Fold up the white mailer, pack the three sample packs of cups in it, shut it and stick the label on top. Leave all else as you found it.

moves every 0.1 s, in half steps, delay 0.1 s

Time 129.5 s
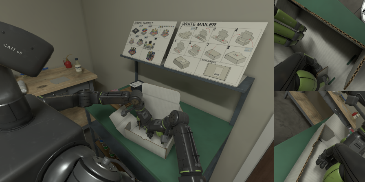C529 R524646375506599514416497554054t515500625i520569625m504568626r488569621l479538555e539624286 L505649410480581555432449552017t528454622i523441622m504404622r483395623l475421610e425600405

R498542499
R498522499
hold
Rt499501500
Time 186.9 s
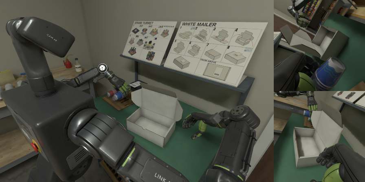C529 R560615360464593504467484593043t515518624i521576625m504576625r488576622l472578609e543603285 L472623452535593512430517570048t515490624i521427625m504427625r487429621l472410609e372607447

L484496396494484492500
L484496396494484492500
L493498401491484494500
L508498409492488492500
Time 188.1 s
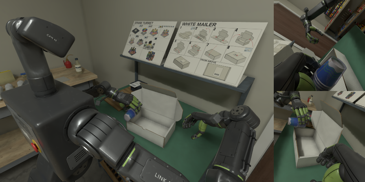C529 R560615360464593504467484593043t515518624i521576625m504576625r488576622l472578609e543603285 L500623404551586504425541552048t515490624i521427625m504427625r487429621l472410609e397625436

L596502472501500498500
L594502473
L594502473
L594502473
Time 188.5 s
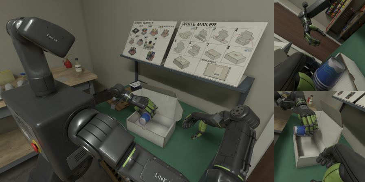C529 R560615360464593504467484593043t515518624i521576625m504576625r488576622l472578609e543603285 L521625398551586504425542551048t515490624i521427625m504427625r487429621l472410609e417623430

L574500480
L533498492
hold
hold
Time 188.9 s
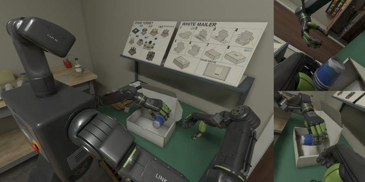C529 R560615360464593504467484593043t515518624i521576625m504576625r488576622l472578609e543603285 L534625394551586504425542552048t515490624i521427625m504427625r487429621l472410609e425621426

hold
hold
hold
L498496499
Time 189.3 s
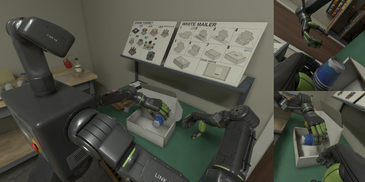C529 R560615360464593504467484593043t515518624i521576625m504576625r488576622l472578609e543603285 L534625394551586504425542551048t515490624i521427625m504427625r487429621l472410609e425621426

L496494499
hold
hold
hold
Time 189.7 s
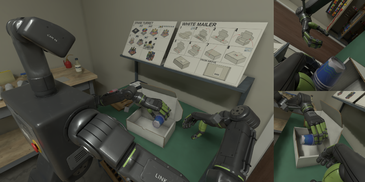C529 R560615360464593504467484593043t515518624i521576625m504576625r488576622l472578609e543603285 L534625394551586504425542552048t515490624i521427625m504427625r487429621l472410609e425621426

L504528507500498500500
L510556515
L507564512
L502558507
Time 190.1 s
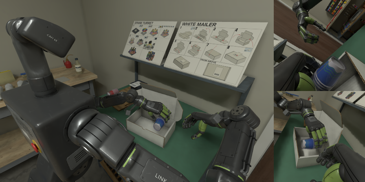C529 R560615360464593504467484593043t515518624i521576625m504576625r488576622l472578609e543603285 L536634397551586505425542551048t515490624i521427625m504427625r487429621l472410609e424624425

L499556502
L498552501
L498540499
L498522499
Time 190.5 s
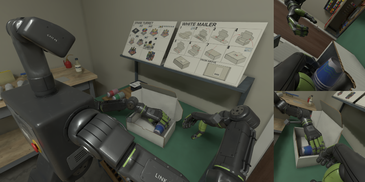C529 R560615360464593504467484593043t515518624i521576625m504576625r488576622l472578609e543603285 L536646397551586505425542551048t515490624i521427625m504427625r487429621l472410609e421627422

L498514499
L496512499
L496506499
L498500499
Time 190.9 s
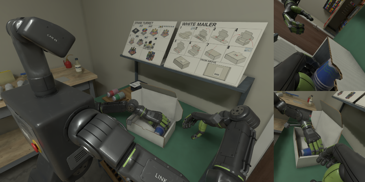C529 R560615360464593504467484593043t515518624i521576625m504576625r488576622l472578609e543603285 L536649397551586505425542551048t515490624i521427625m504427625r487429621l472410609e421628422

hold
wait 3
L496496499
hold
hold
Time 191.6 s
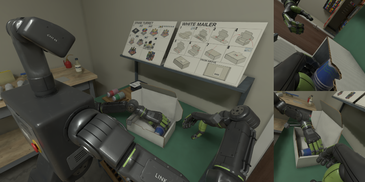C529 R560615360464593504467484593043t515518624i521576625m504576625r488576622l472578609e543603285 L536648397551586505425542551048t515490624i521427625m504427625r487429621l472410609e421628422

Lt500492500i500504500m500502500
Lt500497500i500501500m500501500r500501500
Lt500501500i500499500m500499500r500499500l500499500
Lt500503500i500497500m500497500r500496500l500497499
Lt500505500i500495500m500495500r500494500l500495498
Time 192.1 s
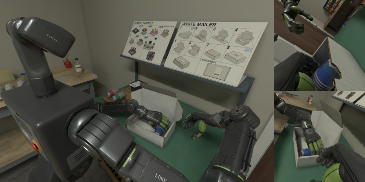C529 R560615360464593504467484593043t515518624i521576625m504576625r488576622l472578609e543603285 L536649397551586505425542551052t515492624i521425625m504425625r487427621l472409609e421628422

Li500490500m500490500r500488500l500497499
Lt500501500m500492500l500501500
Lt500496500i500495500l500504501
L496492499l499504501
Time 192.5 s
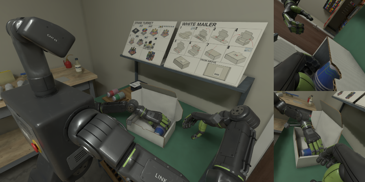C529 R560615360464593504467484593043t515518624i521576625m504576625r488576622l472578609e543603285 L536649397551586505425542551064t515495624i521416626m504416625r487416621l473409608e421628422

L496470499l500504501
L496444499
L493418494
L486406492
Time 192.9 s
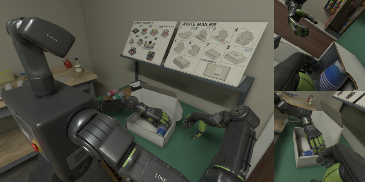C529 R560615360464593504467484593043t515518624i521576625m504576625r488576622l472578609e543603285 L536638397551586505425542551061t515492624i521416626m504416625r487415621l473413609e423625424

L461424500
L434452514
L413474523
L402484526
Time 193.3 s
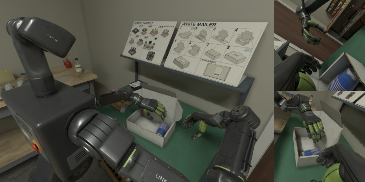C529 R560615360464593504467484593043t515518624i521576625m504576625r488576622l472578609e543603285 L524626399552586505425542551061t515492624i521416626m504416625r487415621l473413609e415624430

L398488527
L400488527
L401490530501500502500
L402490534503500505500
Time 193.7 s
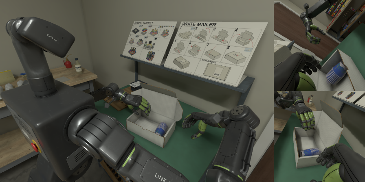C529 R560615360464593504467484593043t515518624i521576625m504576625r488576622l472578609e543603285 L502624405551586505425542551061t515492624i521416626m504416625r487415621l473413609e396624437

L405492537506500510500
L407492539507500512500
L406490543509500513500
L408492544509500515500e417462515
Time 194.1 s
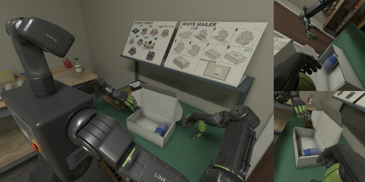C529 R560615360464593504467484593043t515518624i521576625m504576625r488576622l472578609e543603285 L482622414545589510422533553061t515492624i521416626m504416625r487415621l473413609e377618442

L418494551507502514500e425462509
L434496561507504512500
L458500580506506510500
L479502596506508508500
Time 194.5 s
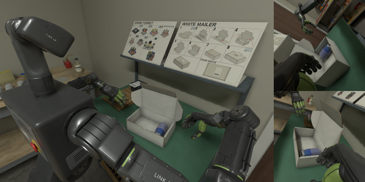C529 R560615360464593504467484593043t515518624i521576625m504576625r488576622l472578609e543603285 L468621427537592514421524556061t515492624i521416626m504416625r487415621l473413609e363610444

L489504603507508506500
L489504603507508506500
L488504600506508508500
L488502600506508508500
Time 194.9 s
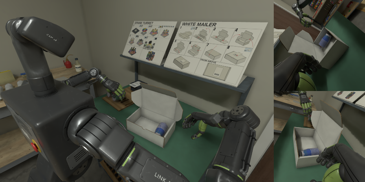C529 R560615360464593504467484593043t515518624i521576625m504576625r488576622l472578609e543603285 L466623450534593515424517562061t515492624i521416626m504416625r487415621l473413609e364606446

L488502600507510506500
L487504602507510506500
L488504600506508508500
L490504601506508508500
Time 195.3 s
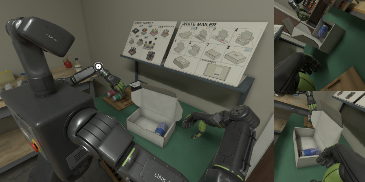C529 R560615360464593504467484593043t515518624i521576625m504576625r488576622l472578609e543603285 L463624472530594517428511568061t515492624i521416626m504416625r487415621l473413609e372602449

L490504601507508506500
L489504594507508506500
L491502558
L495500519503500503500
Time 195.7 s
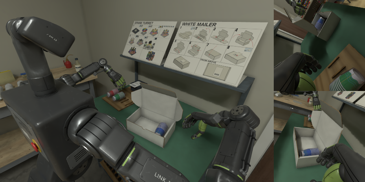C529 R560615361464593504467484593043t515518624i521576625m504576625r488576622l472578609e543603285 L462624490528594518431507572061t515492624i521416626m504416625r487415621l473413609e383597452

hold
L496496499
L496502499t500506500i500494500m500493500r500493500l500497500
L498524501i500493500l500496499
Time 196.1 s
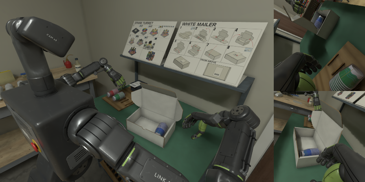C529 R560615360464593504467484593043t515518624i521576625m504576625r488576622l472578609e543603285 L462625491527595519431505572063t515493624i521414626m504414625r487414621l473412609e383597452

L499548502501500498500
L499560502501502498500l500497499
L499558502
L498550499
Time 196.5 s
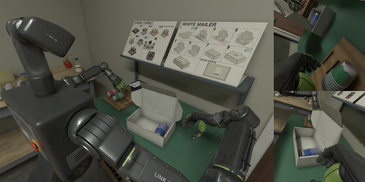C529 R560615360464593504467484593043t515518624i521576625m504576625r488576622l472578609e543603285 L462637491527594519432505573073t515497624i521409626m504409625r487409621l472407608e383602451

L499542498
L498538499
L499534498
L499520498
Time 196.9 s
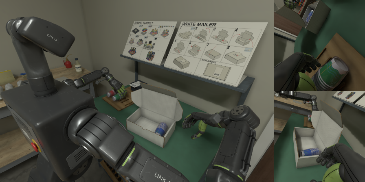C529 R560615360464593504467484593043t515518624i521576625m504576625r488576622l472578609e543603285 L462646491527594519432505573074t515498624i521409626m504409625r487409621l472407608e384605449

hold
L498498499
hold
Lt500495500i500504500m500505500r500506500l500507501
Ll500508501
Lt500495500i500504500m500505500r500506500l500507501
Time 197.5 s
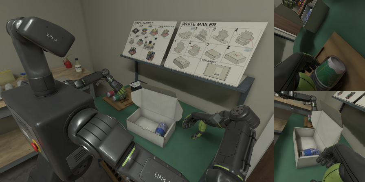C529 R560615360464593504467484593043t515518624i521576625m504576625r488576622l472578609e543603285 L462647491527594519432505573069t515495624i521411626m504412625r487412621l473412609e384606449

Lt500495500i500504500m500505500r500505500l500506500
Li500504500m500505500r500505500l500506500
Lt500496500i500504500m500505500r500505500l500505500
Lt500496500i500505500m500505500r500505500l500505500
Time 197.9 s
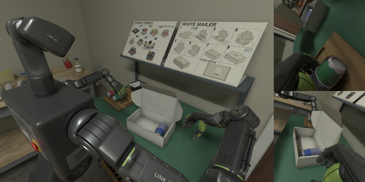C529 R560615360464593504467484593043t515518624i521576625m504576625r488576622l472578609e543603285 L462646491527594519432505573058t515490624i521416626m504418625r487418621l473420609e384606449

Lt500496500i500505500m500505500r500505500l500506500
Lt499501500i500505500m500499500r500505500l500505500
Li500505500m500499500r500499500l500505500
Lt499498500i500501500m500501500r500499500l500498500
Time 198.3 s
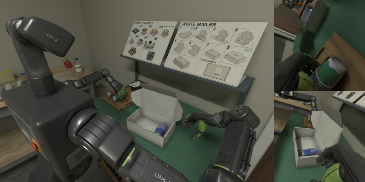C529 R560615360464593504467484593043t515518624i521576625m504576625r488576622l472578609e543603285 L462646491527594519432505573055t516490625i521421626m504420625r487423621l473426609e384606449

Lt500491500i500501500m500503500r501500500
Lt501486499i500503499m500504499r500501500
Lt501487499i500505499
L498494499t501488499i500507499m500505499r500502500l500501500
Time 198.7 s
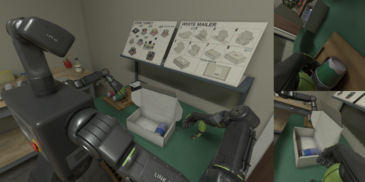C529 R560615360464593504467484593043t515518624i521576625m504576625r488576622l472578609e543603285 L462646491527594519432505573051t515487625i521421625m504421625r488422621l473424609e384606449

L496476499i500508499m500506499l500502500
L496456499t501489499r500502500e496478509
L498446499r500502500
L499444496
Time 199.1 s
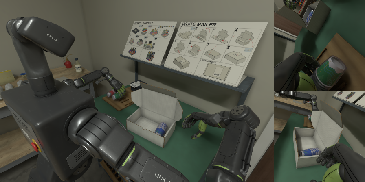C529 R560615360464593504467484593043t515518624i521576625m504576625r488576622l472578609e543603285 L462640491528594519432505573048t516486625i521423625m504423625r488423622l473426609e383602450

L507430481
L517420461
L517434436500498500500
L509462418498494499500
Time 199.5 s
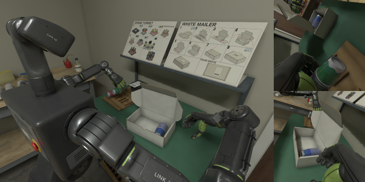C529 R560615360464593504467484593043t515518624i521576625m504576625r488576622l472578609e543603285 L465626486527594519431505573048t516486625i521423625m504423625r488424622l473426609e381599452

L504484406498492499500
L502494399499490498500e457516489
L503496395497490497500e459514489
L503496393497490497500
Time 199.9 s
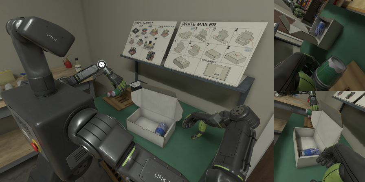C529 R560615360464593504467484593043t515518624i521576625m504576625r488576622l472578609e543603285 L467623465526594521427506568048t516486625i521423625m504423625r488424622l473426609e372602449

L503498393497490497500t499489499i500505500m500503500r500502500
L503498395497490497500
L503498395497490497500
L503496395497490497500
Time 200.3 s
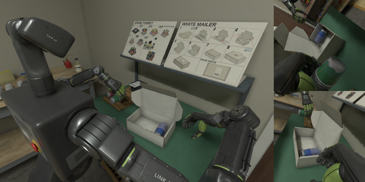C529 R560615360464593504467484593043t515518624i521576625m504576625r488576622l472578609e543603285 L468622442527594521422508562048t516486625i521423625m504423625r487424622l473426609e369605447

L503496395499492498500
L508498399496492499500
L538500419495494497500
L570502438495498495500
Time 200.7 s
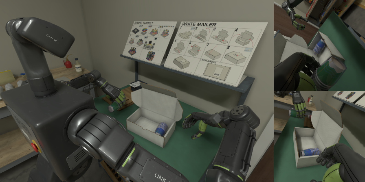C529 R560615360464593504467484593043t515518624i521576625m504576625r488576622l472578609e543603285 L471622420527594521418510556048t516486625i521423626m504423625r487424622l473426609e377610447

L586502448495500495500
L588500451495500495500
L586500455498500493500
L589502461497500495500
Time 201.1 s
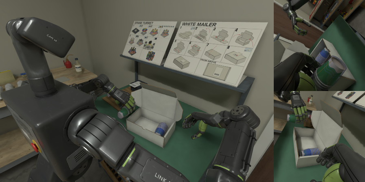C529 R560615360464593504467484593043t515518624i521576625m504576625r488576622l472578609e543603285 L490623409530594519418515555048t516486625i521423626m504423625r487424622l473426609e398614444

L593504475
L598504489
L600506496
L594504496
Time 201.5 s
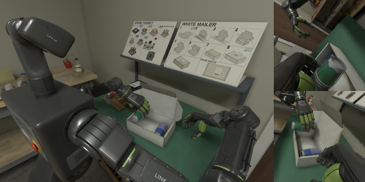C529 R560615360464593504467484593043t515518624i521576625m504576625r488576622l472578609e543603285 L511624404531594518418516555048t516486625i521423626m504423625r487424622l473426609e417612438

L556502498
L516498500
hold
L493498502501500498500
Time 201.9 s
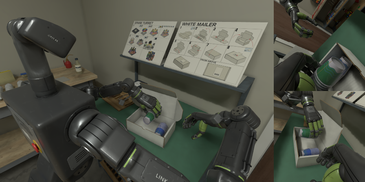C529 R560615360464593504467484593043t515518624i521576625m504576625r488576622l472578609e543603285 L522625403531593518418516555048t516486625i521423626m504423625r487424622l473426609e423611435

L497506503501500498500
L502538509501500498500
L504574516
L503588513501500498500
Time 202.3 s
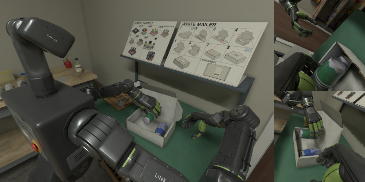C529 R560615360464593504467484593043t515518624i521576625m504576625r488576622l472578609e543603285 L522631405532593518418517555048t516486625i521423626m504423625r487424622l473426609e421615434

L500580506
L499552502
L498528501
L498516499
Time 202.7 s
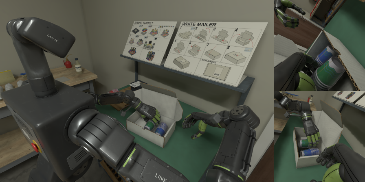C529 R560615360464593504467484593043t515518624i521576625m504576625r488576622l472578609e543603285 L523646406533593518419518555048t516486625i521423626m504423625r487424622l473426609e418621432

L498512499
L498506499t501489498i499505499m501503499r500503499
L496500499
hold
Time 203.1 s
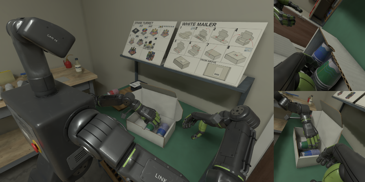C529 R560615360464593504467484593043t515518624i521576625m504576625r488576622l472578609e543603285 L523649406533593518419518555047t516486624i521423625m504423625r487424621l473426609e417622431

hold
Lt499492500i500504500m500502500r500501500
Lt500497500i500501500m500501500
Lt500501500i500499500m500499500r500499500l500499500
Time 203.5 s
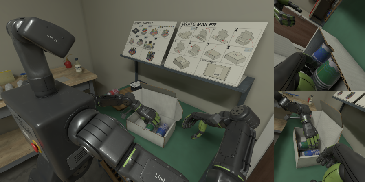C529 R560615360464593504467484593043t515518624i521576625m504576625r488576622l472578609e543603285 L523649406533593518419518555048t517486624i520423625m504423625r487425621l473426609e417622431

Lt500503500i500497500m500497500r500497500l500496500
Lt500505500i500495500m500495500r500494500l500494500
Lt499505500i500494500m500494500r500492500l500491500
Lt499502500
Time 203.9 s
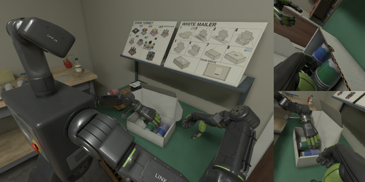C529 R560615360464593504467484593043t515518624i521576625m504576625r488576622l472578609e543603285 L523649406533593518419518555058t516491624i520418625m504418625r487419621l473419609e417622431

hold
L498492499t499499500l500497500
L498468499
L497440497498500501500l500498500
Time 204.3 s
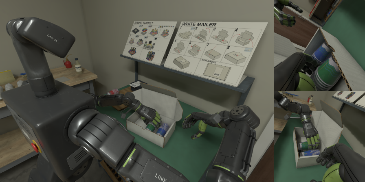C529 R560615360464593504467484593043t515518624i521576625m504576625r488576622l472578609e543603285 L523646406532593518419518555060t515491624i520416625m504416625r487416621l473414609e418621432

L494416492
L486406490
L458422493
L430450500
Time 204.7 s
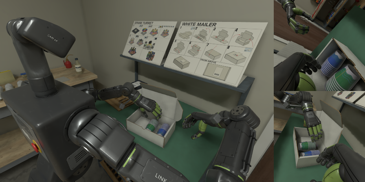C529 R560615360464593504467484593043t515518624i521576625m504576625r488576622l472578609e543603285 L519629405532593517418518555060t515491624i520416625m504416625r487416621l473413609e419614436

L408468505
L397478508
L395484520501500502500
L399488531503500505500
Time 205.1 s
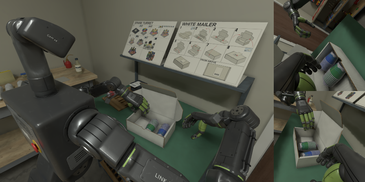C529 R560615360464593504467484593043t515518624i521576625m504576625r488576622l472578609e543603285 L499623407532593518418517555060t515491624i520416625m504416625r487416621l473413609e403614442

L403492538503500505500
L404494543503500505500
L404492543502500507500
L409492546502500507500
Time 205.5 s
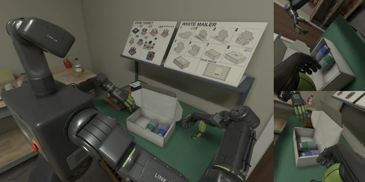C529 R560615360464593504467484593043t515518624i521576625m504576625r488576622l472578609e543603285 L478621416529594520418513555060t515491624i520416625m504416625r487416621l473413609e383611447

L427496564505502505500
L449500582503506505500
L464504596503506505500
R498498499 L471504602503506503500
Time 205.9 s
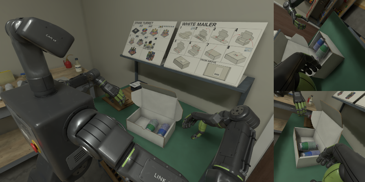C529 R560615360464593504467484593043t515518624i521576625m504576625r488576622l472578609e543603285 L466621433526594522419509558060t515491624i520416625m504416625r487416621l473413609e367605447

L473504602503506503500
L471504602503506505500
L471502600503508503500
L473502602503508503500
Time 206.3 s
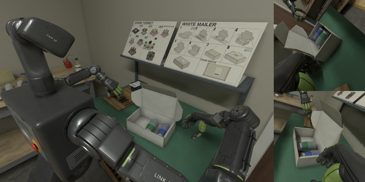C529 R560615360464593504467484593043t515518624i521576625m504576625r488576622l472578609e543603285 L460622455525594522422506563060t515491624i520416625m504416625r487416621l473413609e363602447

L473504601503506503500
L473504601505506503500
L473502601505506503500
L474502599503506505500
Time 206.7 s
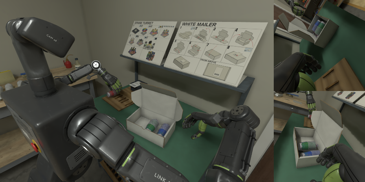C529 R560615360464593504467484593043t515518624i521576625m504576625r488576622l472578609e543603285 L455623477524594523425503567060t515491624i520416625m504416625r487416621l473413609e367600449

L471504600503506505500
L473504601505508503500
L474504597505506503500
L475504593505506503500
